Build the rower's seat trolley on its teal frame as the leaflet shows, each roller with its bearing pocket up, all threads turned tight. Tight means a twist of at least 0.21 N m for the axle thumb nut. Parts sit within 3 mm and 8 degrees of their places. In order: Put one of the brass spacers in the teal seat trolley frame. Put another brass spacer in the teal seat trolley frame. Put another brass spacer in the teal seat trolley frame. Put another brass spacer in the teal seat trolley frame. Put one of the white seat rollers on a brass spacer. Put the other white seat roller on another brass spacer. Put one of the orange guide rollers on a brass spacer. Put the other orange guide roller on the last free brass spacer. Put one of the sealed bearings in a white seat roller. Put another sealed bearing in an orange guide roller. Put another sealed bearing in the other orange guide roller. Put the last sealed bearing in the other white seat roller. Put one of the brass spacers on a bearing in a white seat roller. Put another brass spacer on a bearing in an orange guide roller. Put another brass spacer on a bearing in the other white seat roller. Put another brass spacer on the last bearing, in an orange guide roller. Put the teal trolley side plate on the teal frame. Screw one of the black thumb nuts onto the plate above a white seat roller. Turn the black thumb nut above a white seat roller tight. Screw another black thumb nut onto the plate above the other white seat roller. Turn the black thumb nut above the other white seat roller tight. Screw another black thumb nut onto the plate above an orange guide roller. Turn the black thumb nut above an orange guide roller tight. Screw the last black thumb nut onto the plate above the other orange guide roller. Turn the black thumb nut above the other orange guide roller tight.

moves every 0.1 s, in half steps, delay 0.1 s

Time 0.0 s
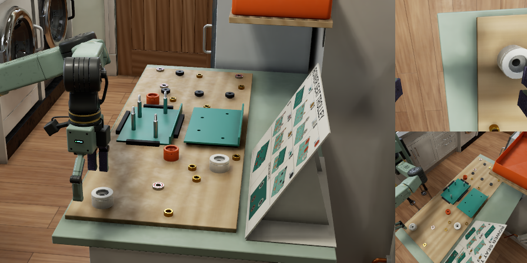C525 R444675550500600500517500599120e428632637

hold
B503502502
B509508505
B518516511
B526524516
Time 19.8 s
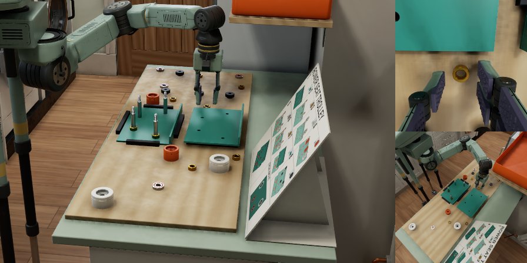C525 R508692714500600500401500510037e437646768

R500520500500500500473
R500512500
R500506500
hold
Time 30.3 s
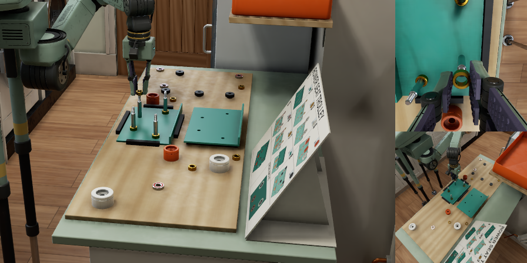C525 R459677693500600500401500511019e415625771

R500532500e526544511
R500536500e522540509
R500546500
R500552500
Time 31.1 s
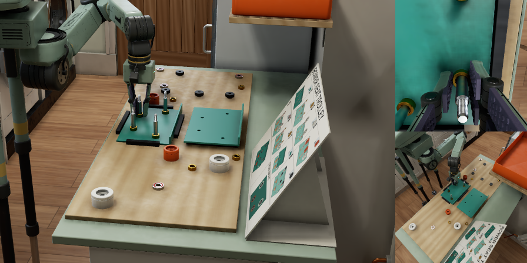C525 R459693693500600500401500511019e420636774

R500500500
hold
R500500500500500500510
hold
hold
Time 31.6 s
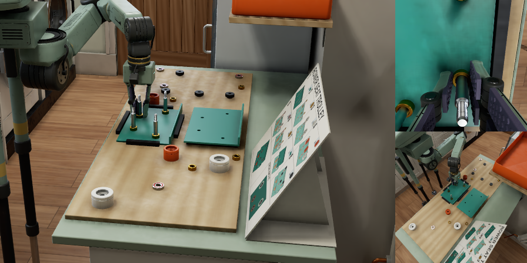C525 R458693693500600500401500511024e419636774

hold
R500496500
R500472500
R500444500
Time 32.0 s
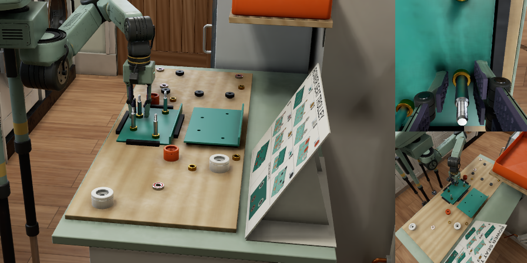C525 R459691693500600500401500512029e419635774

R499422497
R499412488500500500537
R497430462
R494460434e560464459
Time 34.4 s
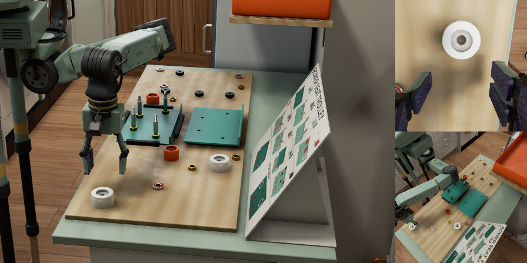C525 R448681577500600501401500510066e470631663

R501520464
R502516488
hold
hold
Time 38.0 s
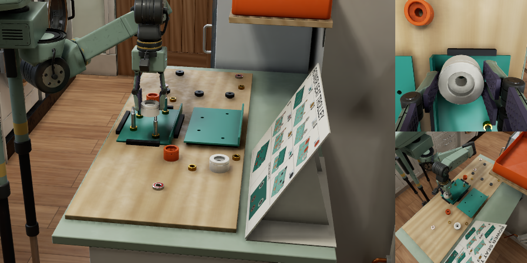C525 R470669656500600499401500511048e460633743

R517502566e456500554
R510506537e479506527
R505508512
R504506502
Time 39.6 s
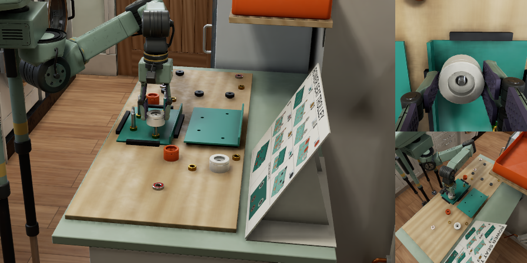C525 R472682658500600500401500511048e459636746

R500540500
R499522502
R500506500
hold
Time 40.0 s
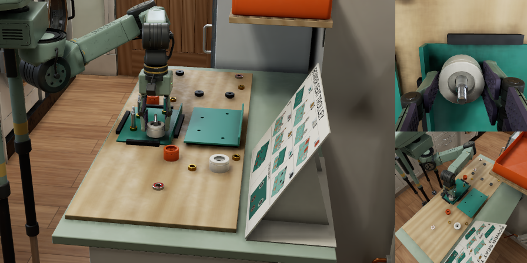C525 R472688658500600500401500511048e459639747

R500500500
R500500500500500500510
hold
hold
hold
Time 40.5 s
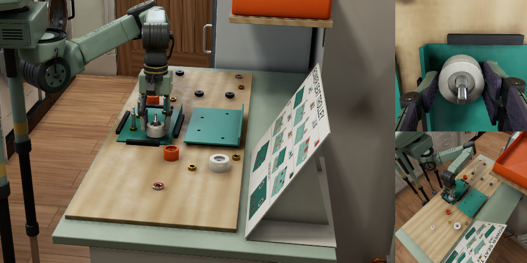C525 R472688658500600500401500511055e459639747

R500496500
R500474500
R500450500500500500508
R505436496
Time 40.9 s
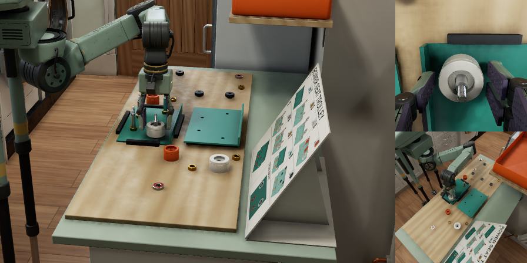C525 R472684658500600500401500511058e459636746

R514436487
R533456468
R552480448
R565500437
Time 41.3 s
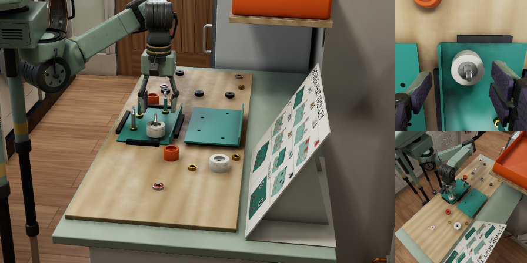C525 R477673654500600500401500511066e462631738

R569510433
R570516431
R573520430
R572520432499500497500
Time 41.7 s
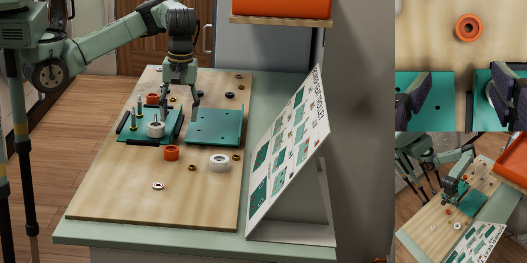C525 R492674639499600500401499511066e471632722

R572520432
R569520433
R567522433
R556526446
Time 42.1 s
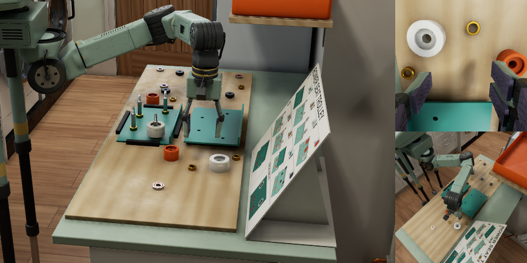C525 R507679624499600501401499511066e476634704

R541528461
R522524480
R508514493
R503506499
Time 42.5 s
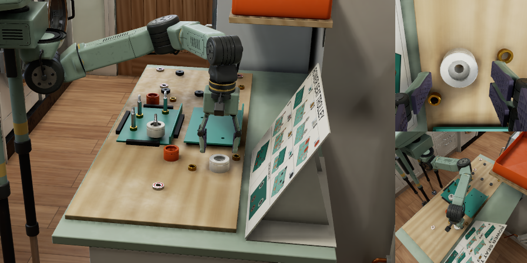C525 R515684617499600500401499511066e478637698

R500504500
hold
hold
R500516500
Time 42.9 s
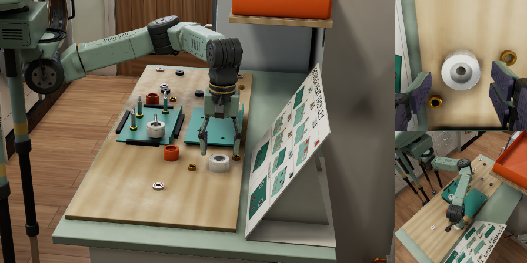C525 R515684617500600500401500511066e478637698

R500532500
R502534501
R502526501500500500473
R500514500
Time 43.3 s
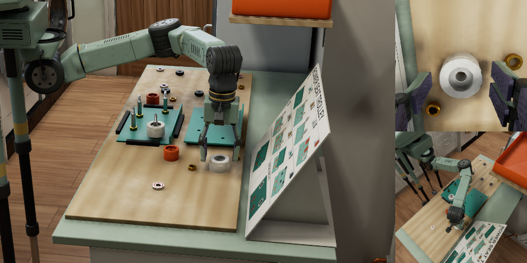C525 R515691617500600500401500511065e479640699

hold
R500502500
hold
hold
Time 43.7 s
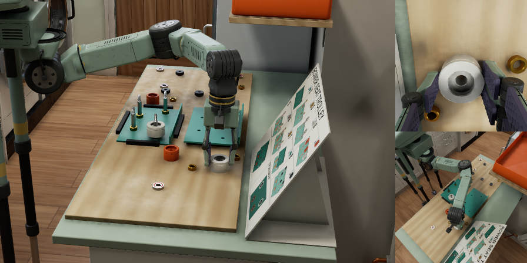C525 R515691617500600500401500511046e479641699

R495476509
R491452522
R477448547500500500490
R465462574500500500500
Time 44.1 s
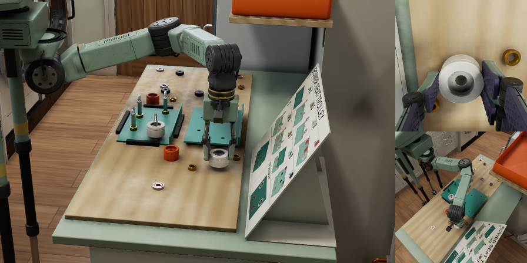C525 R513685620500600500401500511046e477637704

R458472593
R455476598
R455480598
R455480598
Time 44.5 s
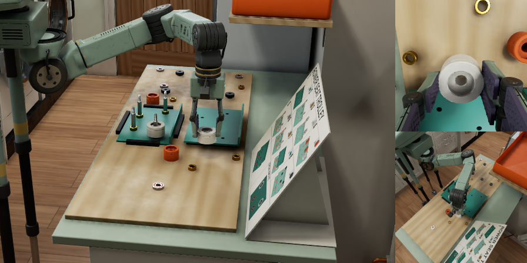C525 R504679640501600499401501511046e470634726

R455480598
R454480600
R454480600e444508584
R454478600
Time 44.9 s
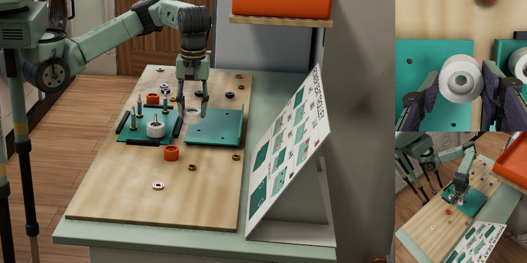C525 R495675661501600499401501511046e458634745

R454480600
R455480598e420494571
R456482601e402482570
R455484598e404490562
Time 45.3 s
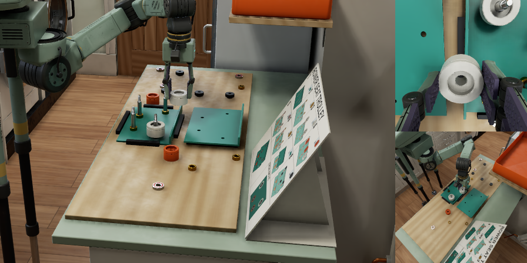C525 R485670683501600500401501510046e441633762

R460490585e409488549
R469498567e423488534
R481506540e456498520
R493510517e485504508
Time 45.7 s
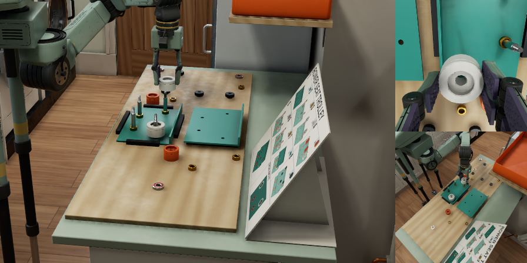C525 R477669700501600500401501510046e425632770

hold
hold
hold
hold
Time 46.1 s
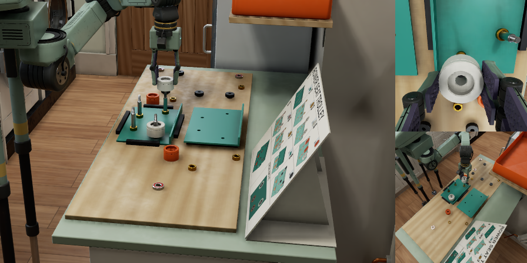C525 R477670701500600500401500511046e424632771

R500514500
R500530500
R500534500
R501534498
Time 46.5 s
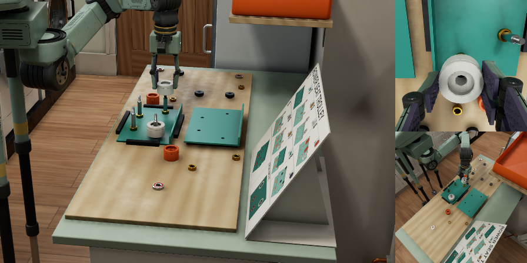C525 R477675701500600500401500510046e425635771

R500540500
R498548499
R500546500
R500538500
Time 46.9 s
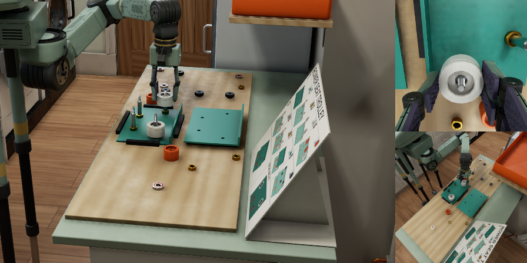C525 R477685701500600500401500511046e425639773

R500520500
hold
R500500500
hold
R500500500500500500512
hold
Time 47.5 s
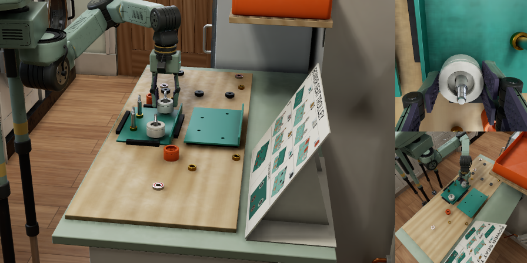C525 R477688701500600500401500511046e425641773

hold
hold
R500496500
R500476500
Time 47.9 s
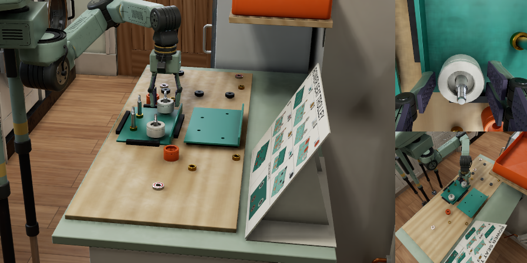C525 R477687701500600500401500511058e425641773

R499454502
R496438507
R492434516
R480456537e458480507
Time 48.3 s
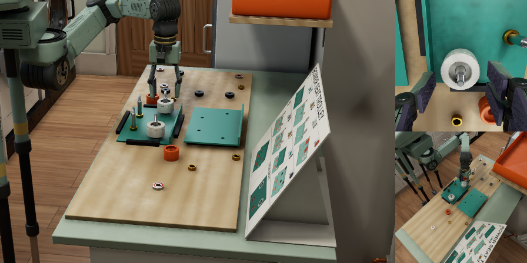C525 R476677702501600500401501510058e423636772

R471484559501500503500e425480517
R464514572e414504525
R464536572e410514525
R470548557e419508516
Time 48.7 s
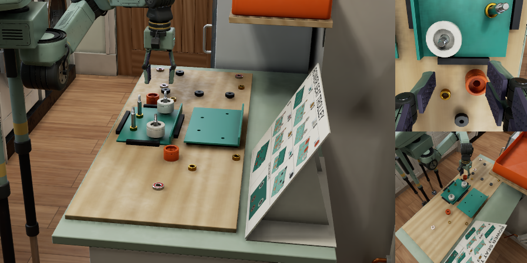C525 R470675715500600500401500511058e405636777

R479546539e445510510
R490532519e473514508
R496518507e491508504
hold
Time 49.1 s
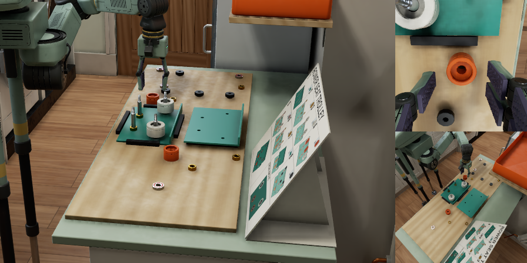C525 R466684722499600500401499511058e398638779

hold
hold
R501518498
R501536498
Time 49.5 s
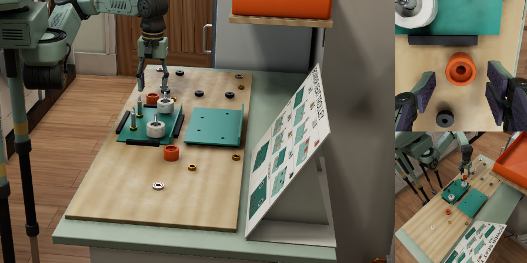C525 R466685722499600500401499511058e398638779

R499536497498502499500
R500526500499502497471
R500514500
R500508500
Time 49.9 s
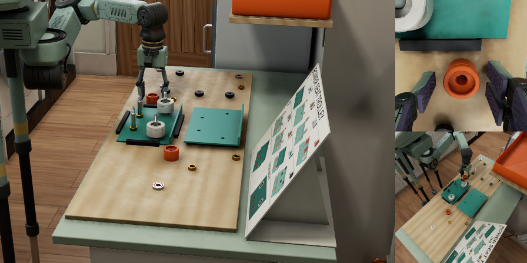C525 R466691722500600500401500511053e398641780

hold
hold
hold
hold
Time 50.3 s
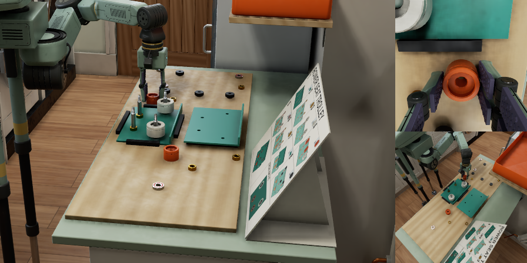C525 R466692722500600500401500511039e398642780

hold
R499476497
R497454489
R491438470
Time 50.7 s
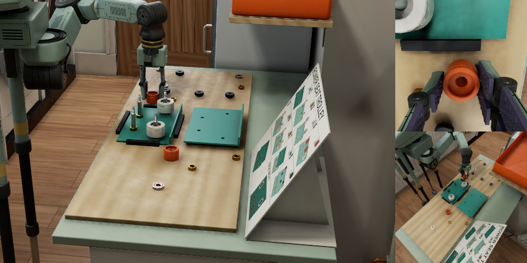C525 R466687721501600500401501511038e398639779

R488434451
R485436438
R483440430499500502500
R481454424
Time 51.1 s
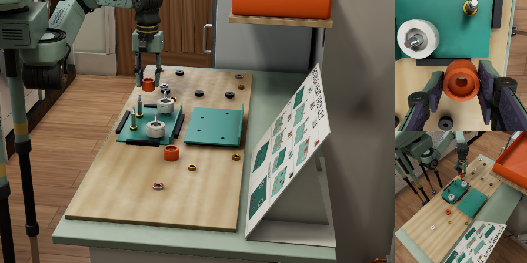C525 R463673708501600500401500511038e404629775

R480468422e548464473
R482486432499500502500e555488482
R488500451e545498488
R493508474e523502494
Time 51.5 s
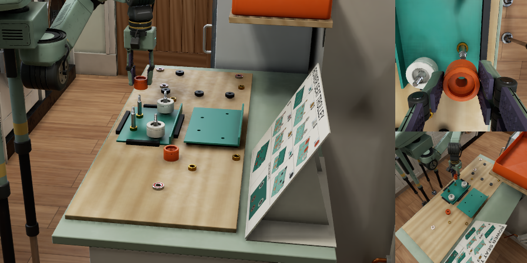C525 R459669694500600500401500511038e414624770

R497508489
hold
hold
hold
R500516500
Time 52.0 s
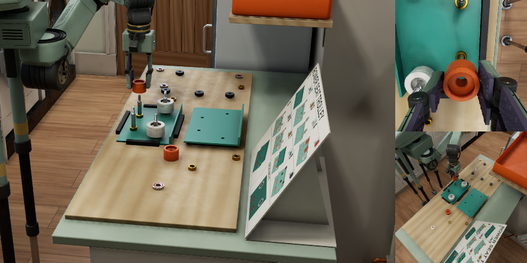C525 R459670693500600500401500511038e415624770

R498532499
R499536497
R500534500
R500542500
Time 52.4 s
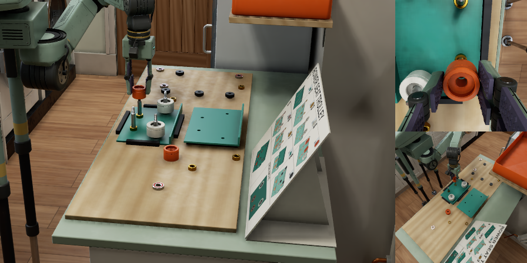C525 R458676692499600500401499511038e416627771

R500548500
R500548500
R500538500
R500522500
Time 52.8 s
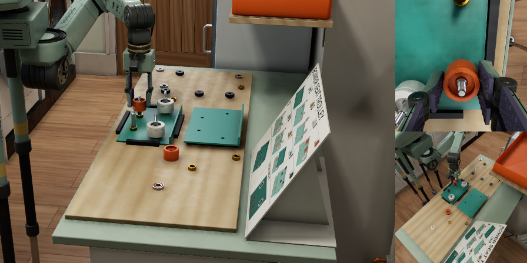C525 R458686692499600500401499511038e417630772

hold
hold
hold
R500500500500500500510
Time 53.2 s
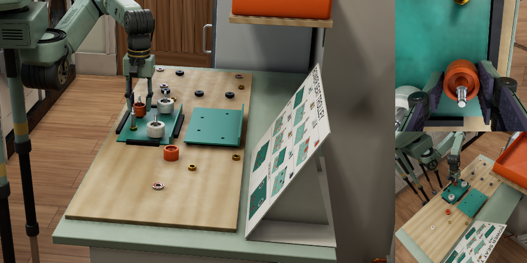C525 R458688692500600500401500511038e417631773

hold
hold
hold
R500486500
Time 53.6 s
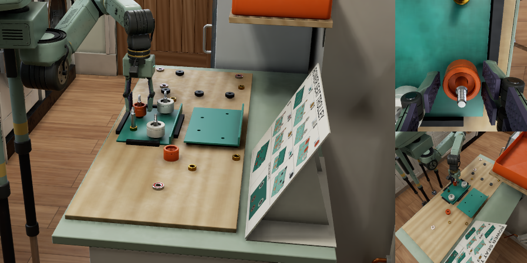C525 R458688692500600500401500511048e417631773

R500458500
R501436494500500500508
R508428481
R518442457e556480471
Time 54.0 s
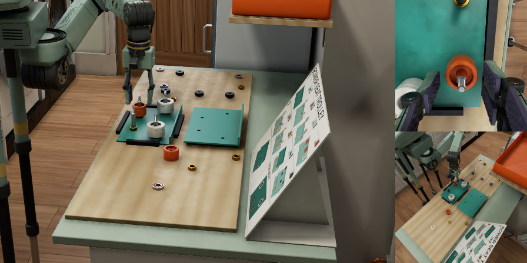C525 R459678691500600500401500511049e418626770

R530472430e591486455
R539490410e616496439
R541498402e621510430
R542500400e612512421
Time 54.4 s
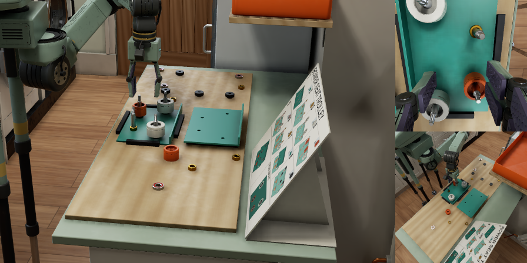C525 R465672676499600500401499511056e440625758

R542502400e594500416
R541504402499498497500e588510411
R542506400e580512409
R543518401e564506409
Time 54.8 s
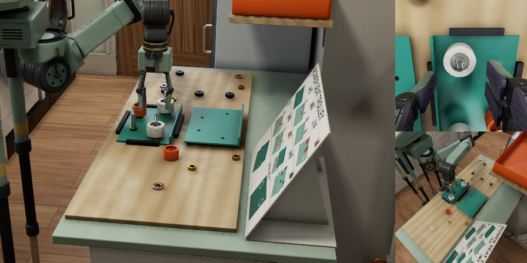C525 R474672654499600501401499511056e460627738

R541530404
R536540415
R528546429
R520540454
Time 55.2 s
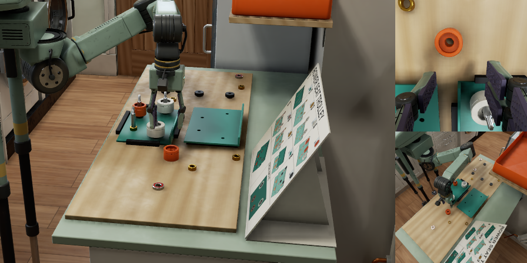C525 R482679634499600501401499510056e470628721

R511526479
R503514495
R500506500
hold
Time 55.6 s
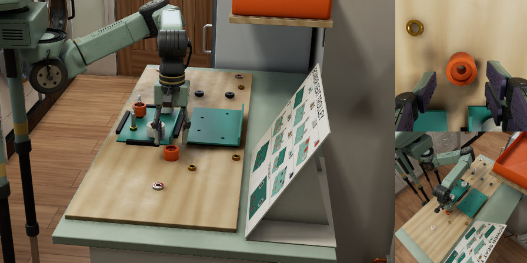C525 R484684630500600500401500510056e471630719

hold
R500518500
R501534498
R501536498
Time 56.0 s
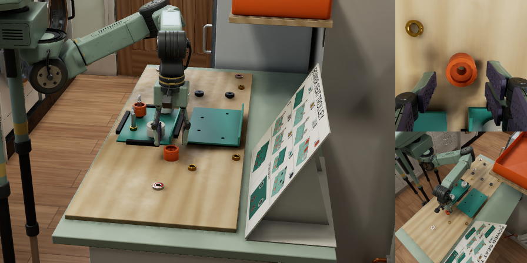C525 R484687630500600500401500510056e472632719

R500526500500502500473
R499518502
R500508500500500500500
hold
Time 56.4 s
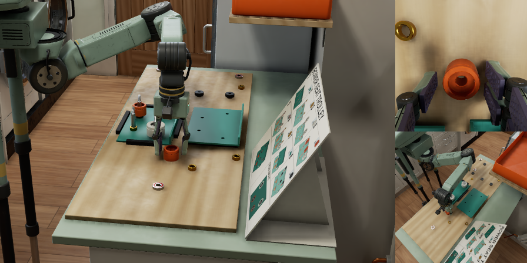C525 R484692630500600500401500511047e472633719

hold
hold
hold
hold
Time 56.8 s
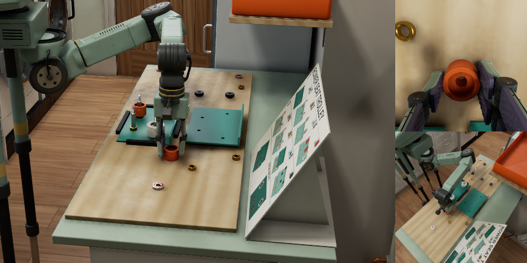C525 R484692630500600500401500511038e472633719

R497474505
R491446513
R476430533
R463430553
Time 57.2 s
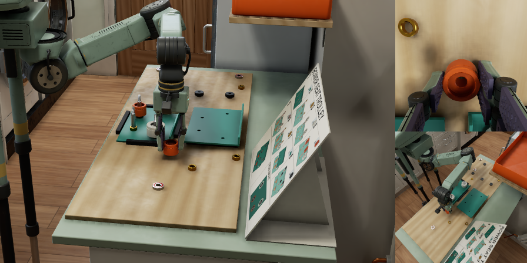C525 R483684632500600500401500511038e469629723

R455434564
R450442569
R446458578
R441476582
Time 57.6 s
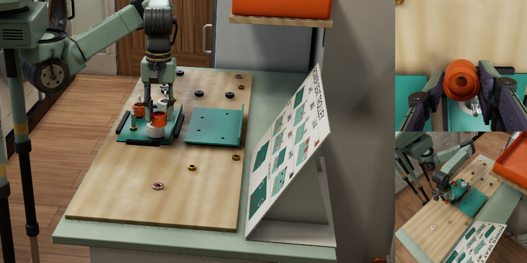C525 R473671646501600499401501511038e460625737

R440490584
R440498584
R447502574
R460504558
